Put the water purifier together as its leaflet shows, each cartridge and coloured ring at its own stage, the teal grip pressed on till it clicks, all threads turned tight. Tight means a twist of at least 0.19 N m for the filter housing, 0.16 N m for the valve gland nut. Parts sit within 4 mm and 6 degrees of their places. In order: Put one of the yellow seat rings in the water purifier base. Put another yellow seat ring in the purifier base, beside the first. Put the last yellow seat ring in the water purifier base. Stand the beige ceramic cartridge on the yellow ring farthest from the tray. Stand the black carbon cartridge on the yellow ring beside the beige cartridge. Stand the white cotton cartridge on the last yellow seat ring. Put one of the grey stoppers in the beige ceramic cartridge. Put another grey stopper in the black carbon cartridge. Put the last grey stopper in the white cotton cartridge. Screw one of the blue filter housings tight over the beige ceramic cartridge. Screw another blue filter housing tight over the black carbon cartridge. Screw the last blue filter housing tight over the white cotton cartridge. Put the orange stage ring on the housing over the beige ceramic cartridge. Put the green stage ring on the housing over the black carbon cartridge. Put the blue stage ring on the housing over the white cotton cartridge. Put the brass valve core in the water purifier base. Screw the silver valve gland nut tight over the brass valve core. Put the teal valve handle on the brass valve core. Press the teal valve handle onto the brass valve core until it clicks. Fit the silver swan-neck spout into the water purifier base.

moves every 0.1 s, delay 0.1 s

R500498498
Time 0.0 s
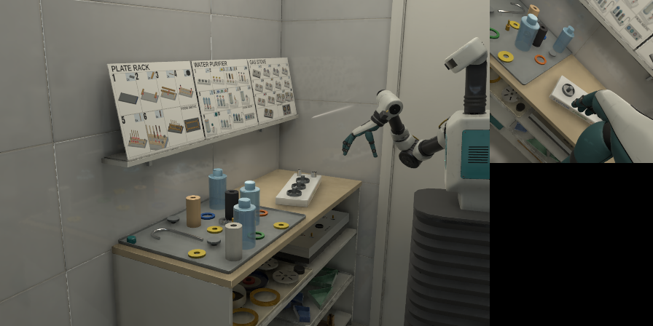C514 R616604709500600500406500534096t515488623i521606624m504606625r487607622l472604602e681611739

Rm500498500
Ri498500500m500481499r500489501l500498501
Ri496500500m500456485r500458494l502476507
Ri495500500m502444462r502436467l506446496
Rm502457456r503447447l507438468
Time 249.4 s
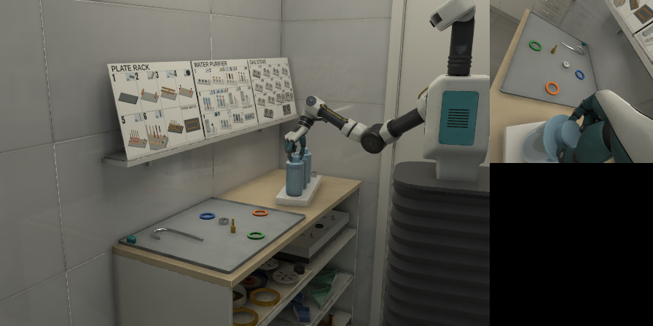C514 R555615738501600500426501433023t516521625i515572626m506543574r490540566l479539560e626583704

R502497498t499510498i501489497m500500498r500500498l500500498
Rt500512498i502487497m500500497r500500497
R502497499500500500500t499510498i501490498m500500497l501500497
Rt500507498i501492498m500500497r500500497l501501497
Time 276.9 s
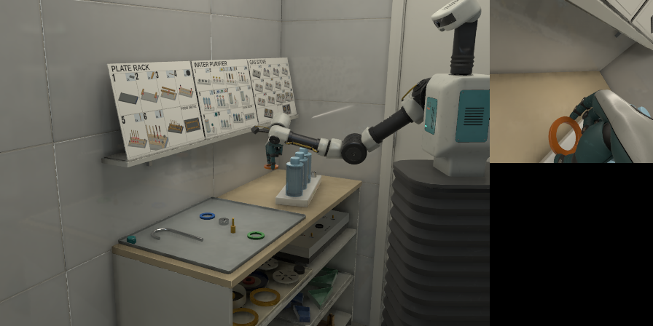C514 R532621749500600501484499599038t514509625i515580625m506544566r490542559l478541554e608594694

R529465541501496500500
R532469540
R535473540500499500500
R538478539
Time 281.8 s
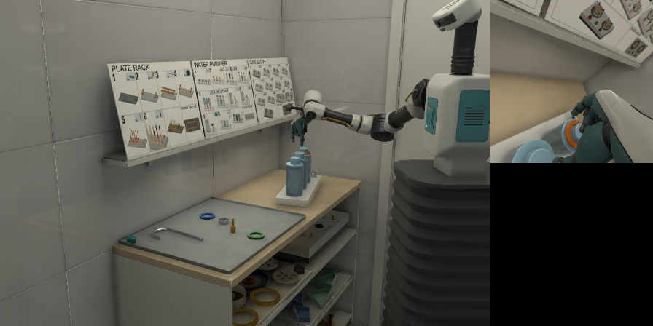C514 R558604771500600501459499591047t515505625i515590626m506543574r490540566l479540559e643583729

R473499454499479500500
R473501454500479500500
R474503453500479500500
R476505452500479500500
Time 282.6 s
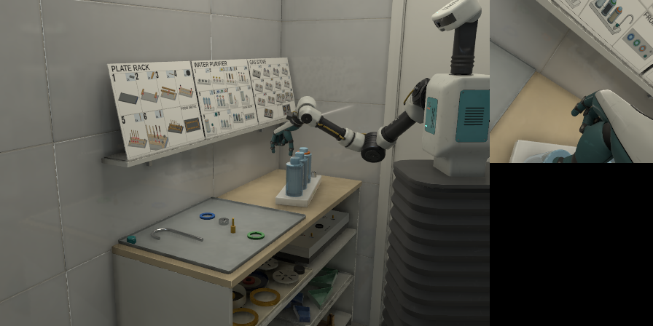C514 R539610734500600501416500554047t515505625i515590626m506543574r490540566l479540559e629600709

R482518451499479500500
R483520450499479501500
R485522450500479501500
R485523450500479501500
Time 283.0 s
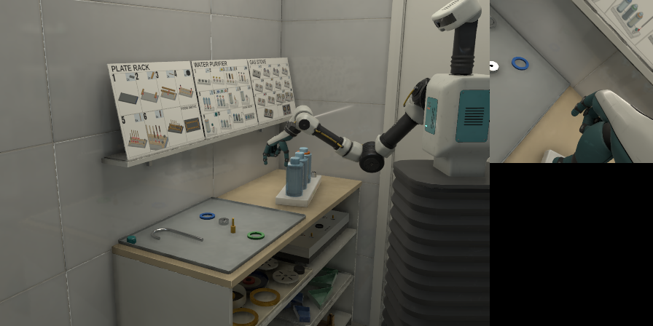C514 R532618714500600500404500527047t515505625i515590626m506543574r490540566l479540559e625607695

R486524450500479500500
R486524450500479500500
R486523449500479500500
R486522449500480500500
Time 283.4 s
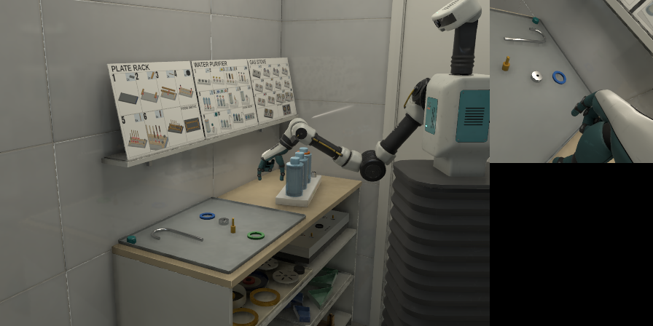C514 R526629694500600500400500498047t515505625i515590626m506543574r490540566l479540559e622611681

R486522449500479501500
R486522448500479501500
R487521449500480500500
R487521448499480500500
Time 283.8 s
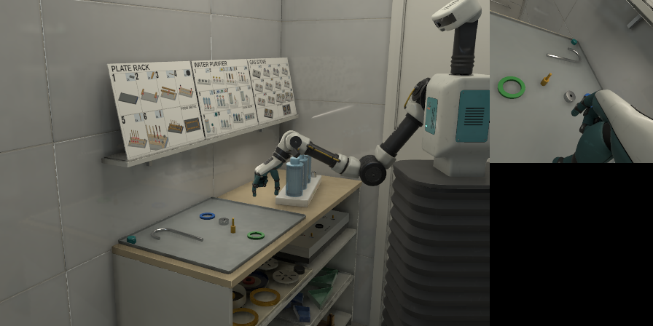C514 R520638674500600500405500470047t515505625i515590626m506543574r490540566l479540559e617611667

R487520448499479501500
R487520448500479501500
R487520449500479501500
R487522449500480500500
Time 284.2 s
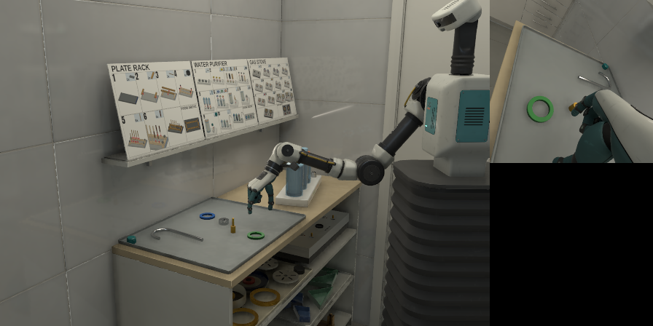C514 R514647653499600500418499443047t515505625i515590626m506543574r490540566l479540559e611607657

R491521459500484500500
R494518470500489501500
R498510486500495501500
hold
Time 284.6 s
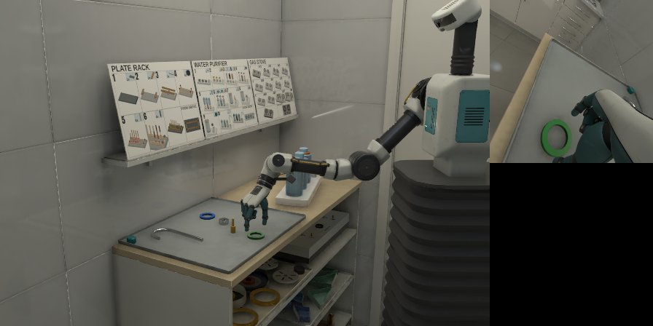C514 R511655641499600500428499430047t515505625i515590626m506543574r490540566l479540559e606602651

R501498500
R501498499500500500500
hold
hold
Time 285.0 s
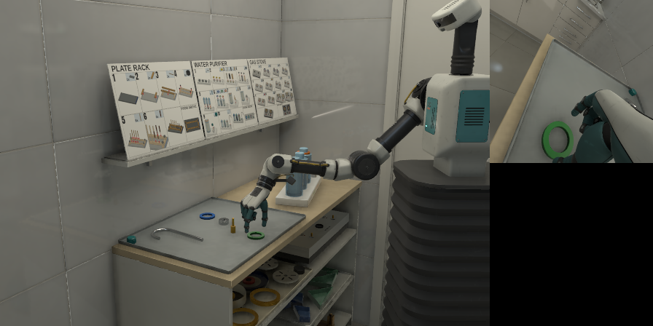C514 R511655641499600500428499430047t515505625i515590626m506543574r490540566l479540559e606601651

R501503501
R502508502
R502512502
R501512500
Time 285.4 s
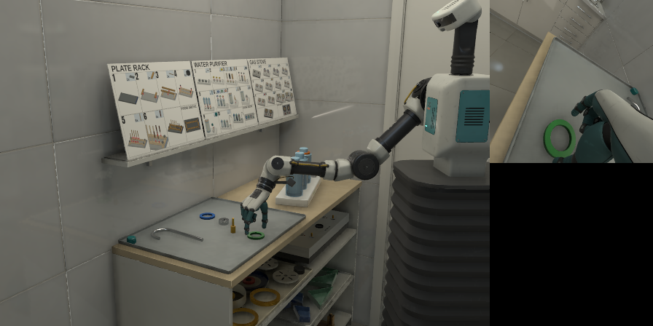C514 R512658641499600500428499430047t515505625i515590626m506543574r490540566l479540559e605601652

R501512499
R501509499
R501505499
hold
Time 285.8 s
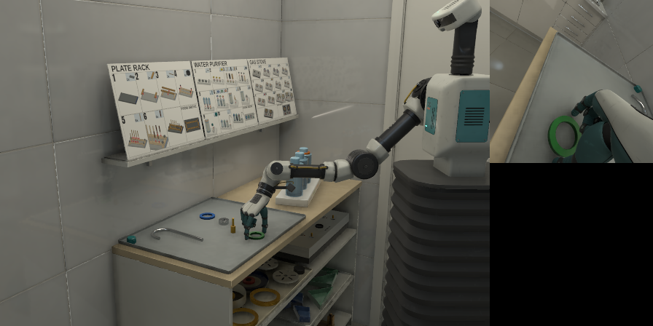C514 R511662641499600500428500430048t515504625i515590626m506543574r490540566l479540559e605601652

hold
Rt500502500i501498500
Rt500505500i501495500m500500497r500500497l500500498
hold
Rt499506500i500495500m500500497r500500497l501500497
Rt499507500i500495500m500500497r500500497
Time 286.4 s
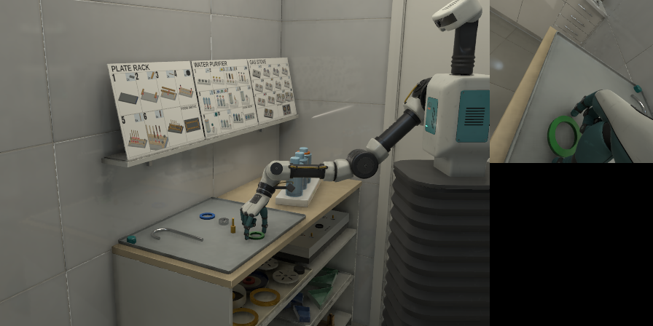C514 R511662641499600500428499430046t516505624i515587625m506543571r490540563l479540557e604601652

Ri500495500m500500497r500500497l501500498
Rt500507500i500495500m500500497l500500498
Rt500507500i500495500m500500497r500501498
Rt500509500i500493500r500501498l500501498
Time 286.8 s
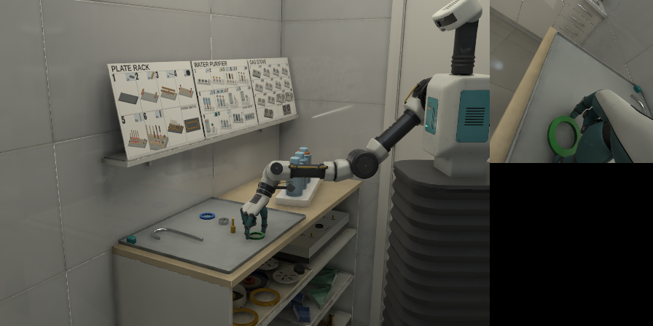C514 R511662641499600500428499430041t515508624i515583625m506544568r490540560l479540555e605601652

Rt500510500i500493500m500500497r500501498
Rt500510500i500493500m500501498r500501498l500501498
Ri501493500m500501498r500501498
Rt501510500
hold
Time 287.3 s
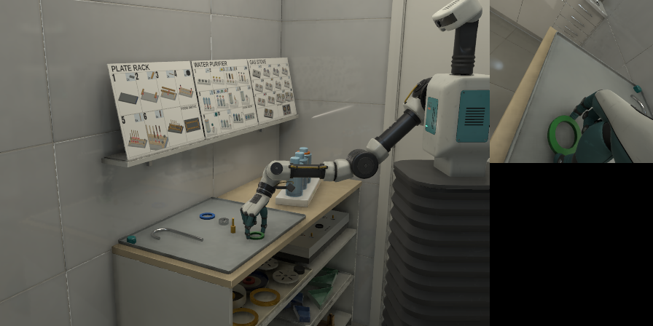C514 R511661641499600500428499430039t515510625i515581626m506545564r490542557l478541552e605601652

hold
R502494499
R502483499
R500468501
R500457505
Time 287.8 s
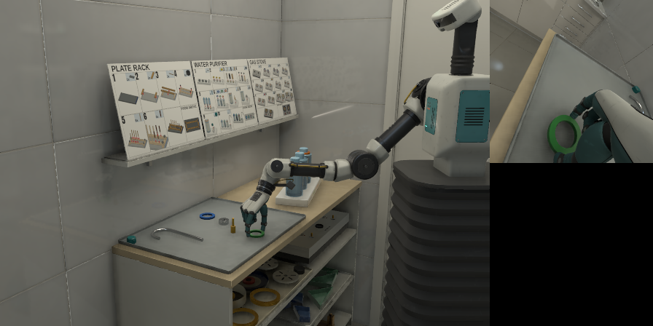C514 R511656642499600500428499430038t515511625i515582626m506545564r490542557l478541552e605601652

R498451512500502500500
R496448518500503500500
R494449522500503500500
R494449524500504500500
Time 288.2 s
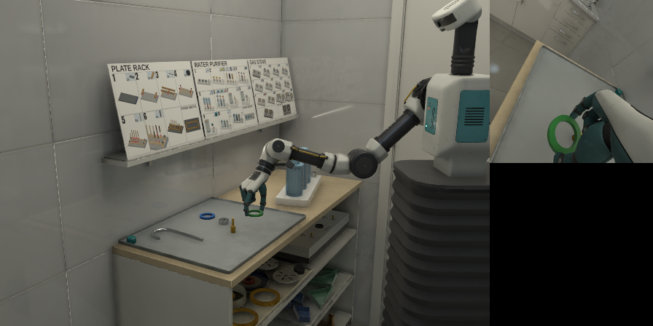C514 R509637648499600500426499432038t515511625i515582626m506545564r490542557l478541552e603600655

R494450524500505499500
R494449523500506499500
R494448523500507500500
R495451521500508500500
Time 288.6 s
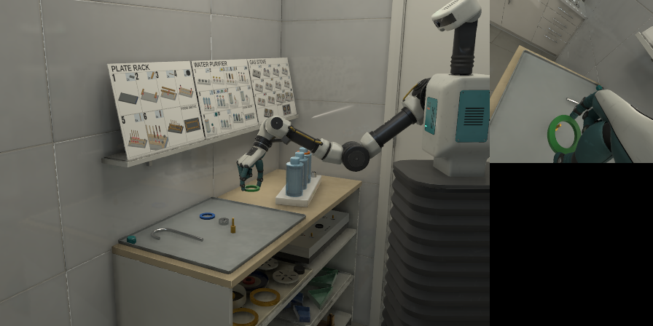C514 R507617658499600500421499439038t515511625i515582626m506545564r490542557l478541552e598594661

R497458517500507500500
R498468512500506500500
R500482506
hold
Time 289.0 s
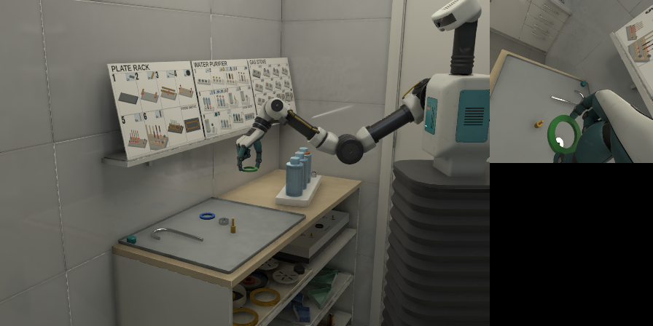C514 R505604664499600500416499445038t515511625i515582626m506545564r490542557l478541552e595589664

hold
hold
B500500497
B502500489
B504499477
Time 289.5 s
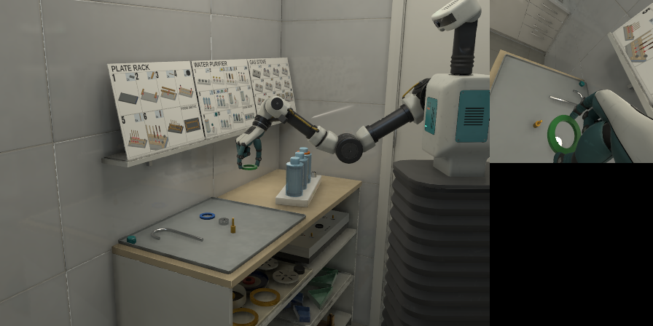C514 R505604665499600500416499446038t515511625i515582626m506545564r490542557l478541552e595589665

B506499464
B507498452
B509498442
R501498499 B511497433
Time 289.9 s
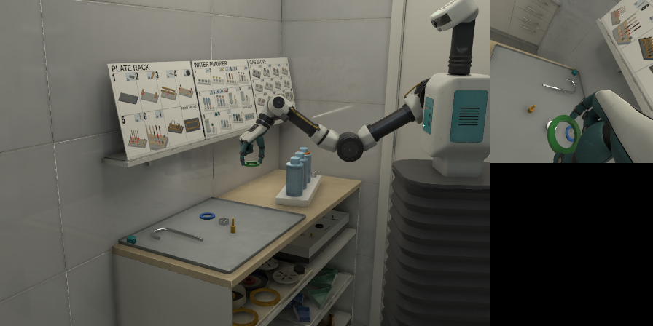C514 R510604683499600500410499456038t515511625i515582626m506545564r490542557l478541552e599589675

B512497428
B512497423
B512497421
B512496420
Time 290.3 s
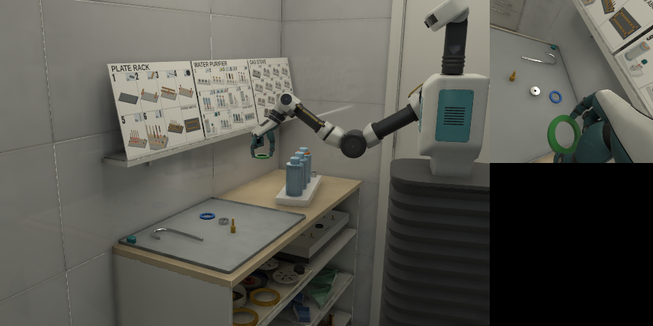C514 R523604717499600500403499476038t515511625i515582626m506545564r490542557l478541552e609589689

B512496423
B511497427
B510498433
B509498442
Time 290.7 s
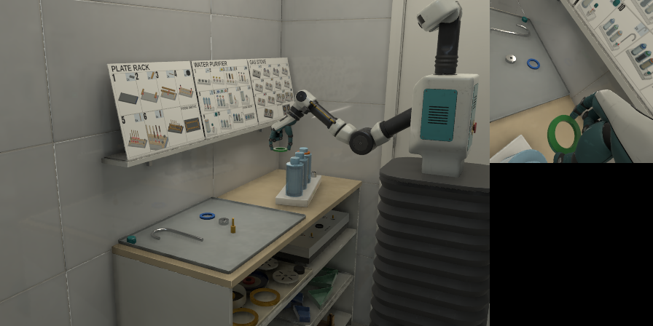C514 R544604747499600500400499498038t515511625i515582626m506545564r490542557l478541552e622589701

B508498453
B506499463
B504499475
B502500488
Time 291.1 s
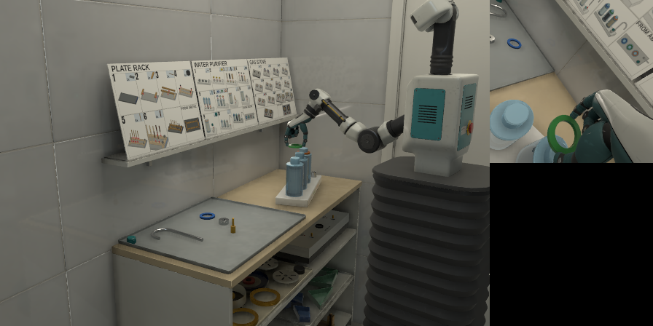C514 R559604763499600500401499511038t515511625i515582626m506545564r490542557l478541552e629589706

hold
hold
hold
hold
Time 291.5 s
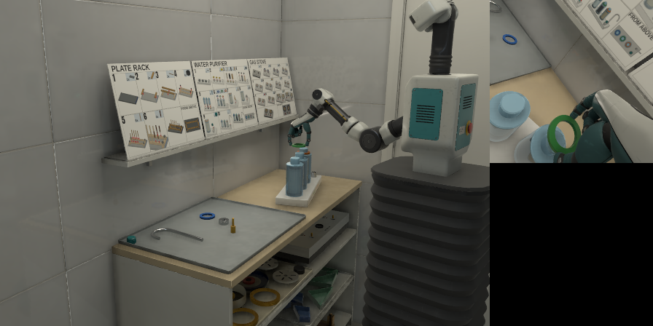C514 R561604763499600500401499512038t515511625i515582626m506545564r490542557l478541552e630589706

hold
R503505500501501500500
R505511501501502500500
R505510501
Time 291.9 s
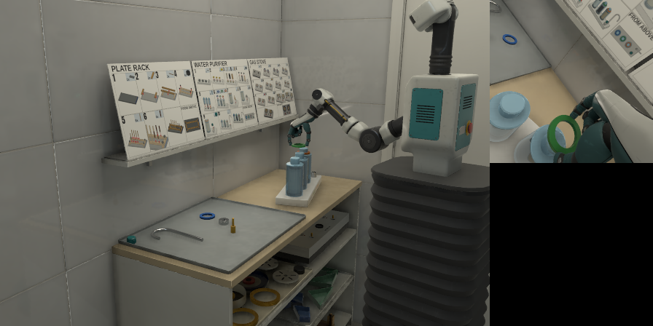C514 R561606764499600501401499513038t515511625i515582626m506545564r490542557l478541552e631591706

hold
hold
hold
R500505497500500499500
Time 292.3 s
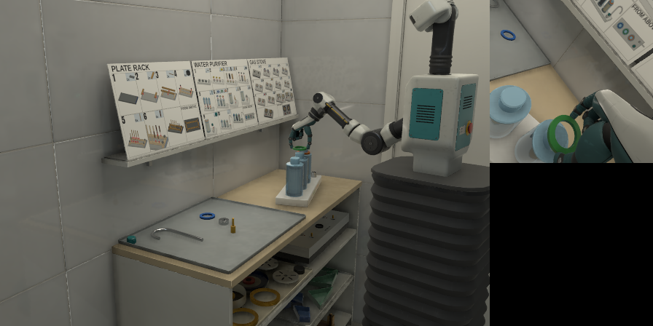C514 R562608765499600501401499514038t515511625i515582626m506545564r490542557l478541552e631591706

R500512497
R500517498
R500516499
R500515499
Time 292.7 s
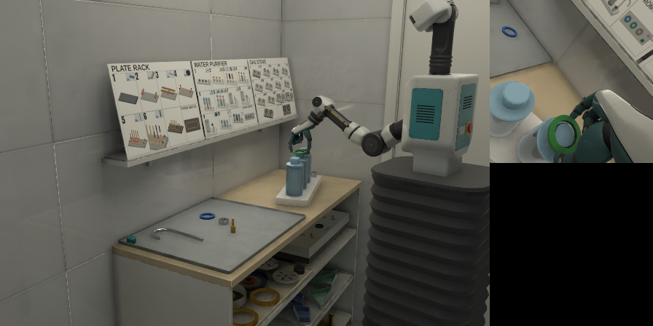C514 R562614764500600501401500514038t515511625i515582626m506545564r490542557l478541552e632593705

R501513498
R500507498
hold
hold
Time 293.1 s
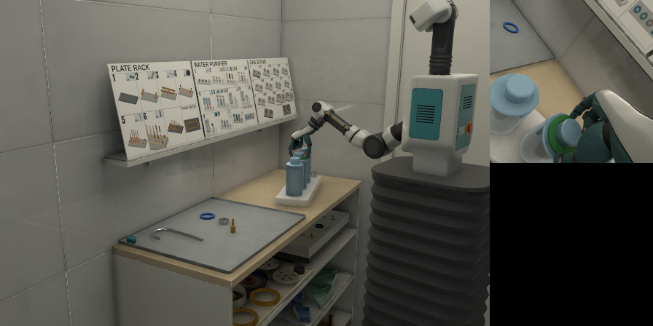C514 R562618764500600501401500514038t515511625i515582626m506545564r490542557l478541552e633594704

hold
Rt500504500i500496500
Rt500501500i500499500
Rt500498500i500502500
Rt500496500i500504500
Rt500494500i500506500m500499502r500500502l500500502
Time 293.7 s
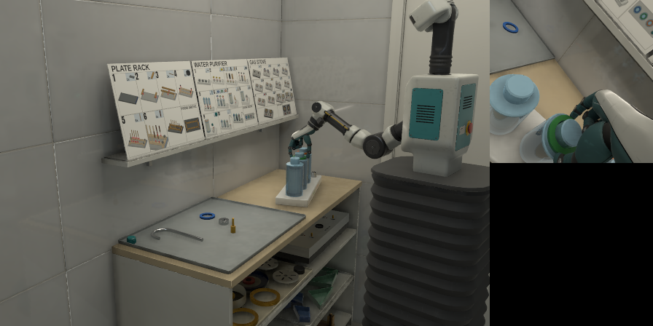C514 R562618764500600501401500514040t515509625i515584626m506545564r490542557l478541552e633594704

Rm500499505r500498503l500500503
Rt500497500m500500506r500499506l500499503
Rm500500506l500500503
R500492499m500500505r500500504l500500502
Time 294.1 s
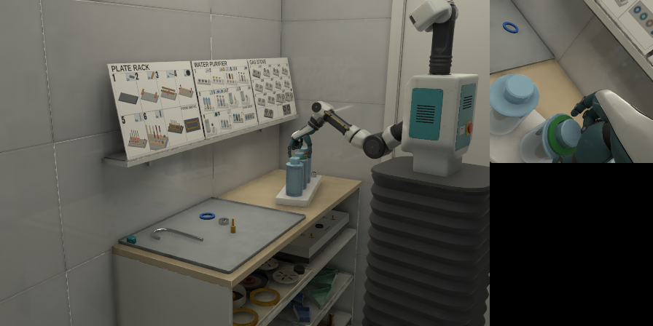C514 R562618764500600501401500514048t515504625i515589626m506544570r490540562l478540555e633594704

R500482499l500500502
R501474493500501500500m500500502r500500502
R503475482l501499503
R504479469l501499502
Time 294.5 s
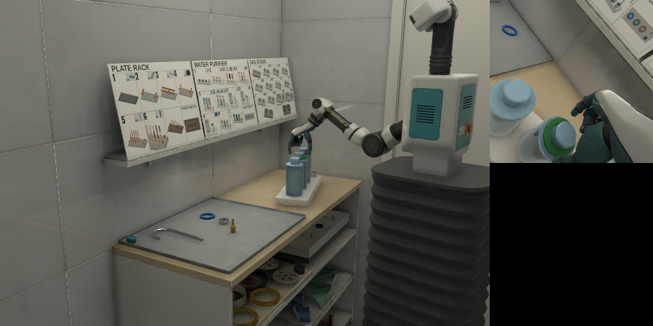C514 R562611763500600501401500515048t515504625i515589626m506544574r490541565l478540558e632594703

R504483459500501500500
R503485458500502500500
R501487465
R500490477499501499500
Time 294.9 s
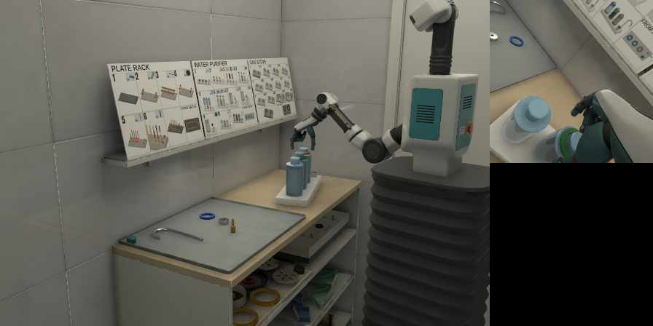C514 R564605749499600501401499517048t515504625i515589626m506544574r490541566l479539559e629599693

R500494489
hold
hold
hold
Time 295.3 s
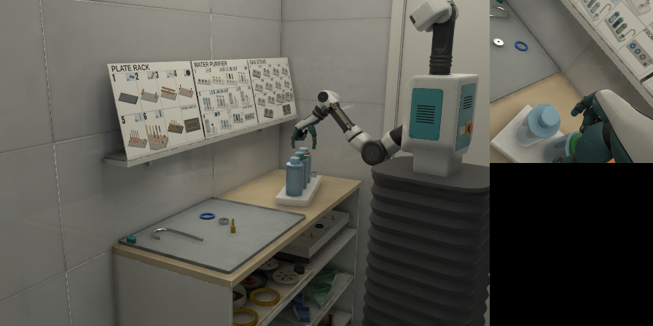C514 R564604745500600500401500517048t515504625i515589626m506544574r490541566l479539559e628599691

hold
B503502507
B507507520
B512512536
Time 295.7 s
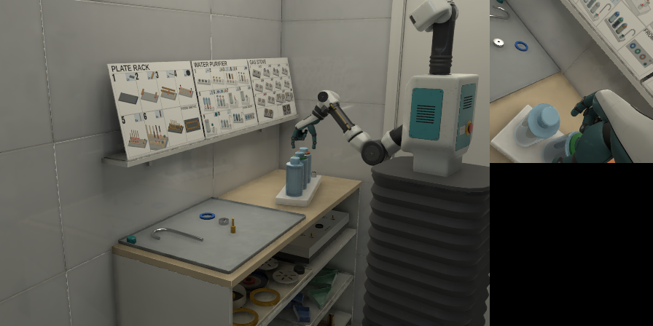C514 R562603744500600500401500516048t515504625i515589626m506544574r490541566l479539559e625599691

B516516549
B520519560
B522522567
B524524574
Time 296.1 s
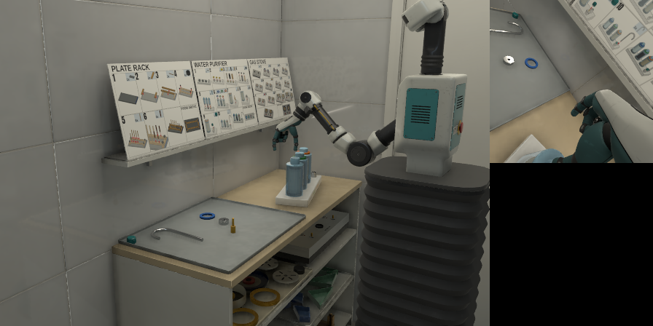C514 R534604728500600500400500501048t515504625i515589626m506544574r490541566l479539559e603599684

B525525576
B524525574
B522523570
B520520562
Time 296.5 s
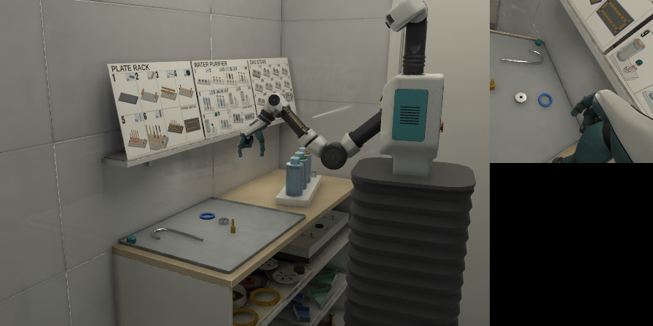C514 R500604698500600500402500479048t515504625i515589626m506544574r490541566l479539559e577599671

B517517552
B513512538
B508508525
hold
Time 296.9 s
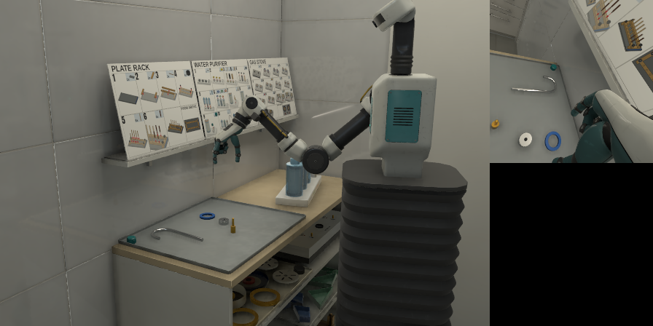C514 R482604676500600501406500466048t515504625i515589626m506544574r490541566l479539559e564599661

hold
hold
hold
hold
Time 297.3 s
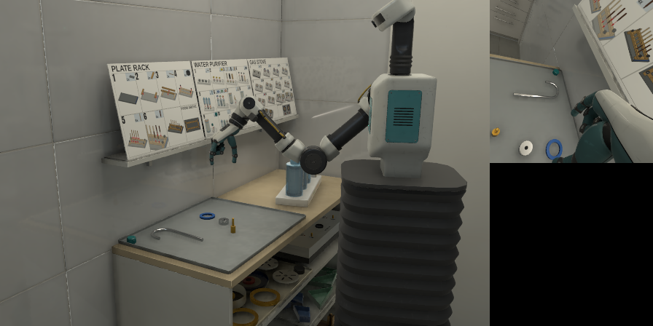C514 R482603675500600500406500465048t515504625i515589626m506544574r490541566l479539559e563599661

hold
hold
hold
hold
